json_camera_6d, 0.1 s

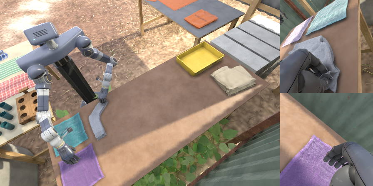R -433 419 990, 13 51 85, 58 66 -48, 54, tips 15 12 125, 21 82 126, 4 82 126, -13 82 122, -27 84 109. L -342 68 1354, 1 65 76, 46 -68 58, 0, tips 11 -49 120, 16 -61 125, 3 -60 124, -13 -55 121, -28 -57 110. Base. Camera 1959, -9 -53 -84
{"right": {"position": [-0.433, 0.419, 0.990], "rotation": [0.803, -0.558, 0.210, 0.582, 0.658, -0.478], "gripper": 0.054, "thumb": [0.015, 0.012, 0.125], "index": [0.021, 0.082, 0.126], "middle": [0.004, 0.082, 0.126], "ring": [-0.013, 0.082, 0.122], "little": [-0.027, 0.084, 0.109]}, "left": {"position": [-0.342, 0.068, 1.354], "rotation": [-0.888, -0.341, 0.308, 0.459, -0.677, 0.575], "gripper": 0.000, "thumb": [0.011, -0.049, 0.120], "index": [0.016, -0.061, 0.125], "middle": [0.003, -0.060, 0.124], "ring": [-0.013, -0.055, 0.121], "little": [-0.028, -0.057, 0.110]}, "base": [0.000, 0.000, 0.000]}

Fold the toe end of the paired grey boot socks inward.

{"right": {"position": [-0.433, 0.420, 0.990], "rotation": [0.802, -0.558, 0.212, 0.583, 0.658, -0.476], "gripper": 0.055, "thumb": [0.015, 0.012, 0.125], "index": [0.021, 0.081, 0.126], "middle": [0.004, 0.082, 0.126], "ring": [-0.013, 0.082, 0.122], "little": [-0.028, 0.083, 0.109]}, "left": {"position": [-0.341, 0.068, 1.353], "rotation": [-0.888, -0.339, 0.311, 0.459, -0.682, 0.569], "gripper": 0.000, "thumb": [0.020, -0.073, 0.105], "index": [0.019, -0.038, 0.116], "middle": [0.004, -0.052, 0.120], "ring": [-0.013, -0.056, 0.121], "little": [-0.028, -0.058, 0.110]}, "base": [0.000, 0.000, 0.000]}
